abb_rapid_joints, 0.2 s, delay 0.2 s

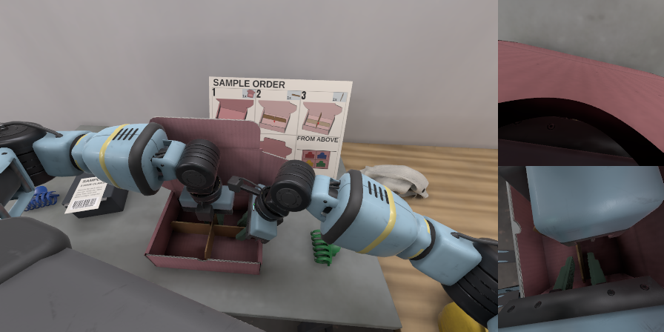R joints 89 10 -80 99 75 -73 -20, 392 117 876, -11 45 -89, 97 25 0, 25. L joints 100 49 -90 125 76 -86 90, 396 195 870, 1 0 -100, 24 -97 0, 25. Torso joints 429. Base. Head 19 46. Camera 178 26 1340, 66 22 -72, 32 -95 0
T_ROB_R: MoveAbsJ [88.9,9.5,-79.8,98.5,75.1,-72.8,-20.4], vmax, fine, tool0;
T_ROB_R: g_MoveTo 25.3;
T_ROB_L: MoveAbsJ [100.1,49.4,-90.2,124.5,75.8,-86.1,89.6], vmax, fine, tool0;
T_ROB_L: g_MoveTo 25.2;
Set_torso [429.4];
Set_base [0.0,0.0,0.0];
Set_head [18.8,45.9];

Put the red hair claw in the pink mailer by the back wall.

T_ROB_R: MoveAbsJ [94.7,9.3,-75.5,103.2,79.6,-79.5,-15.1], vmax, fine, tool0;
T_ROB_L: MoveAbsJ [106.5,51.2,-83.9,127.9,85.8,-92.8,90.3], vmax, fine, tool0;
Set_base [0.0,0.1,0.0];
